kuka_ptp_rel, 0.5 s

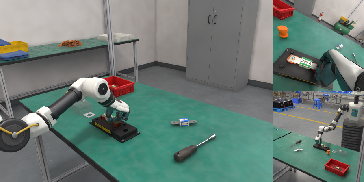R joints 26 22 82 16 -70 24, 575 -389 42, 4 17 -98, 92 -40 -3, 0, tips 17 36 106, 19 56 107, 7 44 67, -10 42 60, -22 40 55. Torso joints 351. Base. Camera -121 -950 513, 78 51 -35, 53 -84 -4

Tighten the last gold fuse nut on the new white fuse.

PTP_REL {A1 10.41, A2 -9.90, A3 -14.64, A4 -28.30, A5 -16.44, A6 41.26}
SET_thumb({thumb_x -0.7, thumb_y -4.6, thumb_z 2.5})
SET_index({index_x -1.0, index_y 4.6, index_z 2.4})
SET_middle({middle_x 0.1, middle_y 0.3, middle_z -0.2})
SET_little({little_x 0.0, little_y -0.2, little_z -1.7})
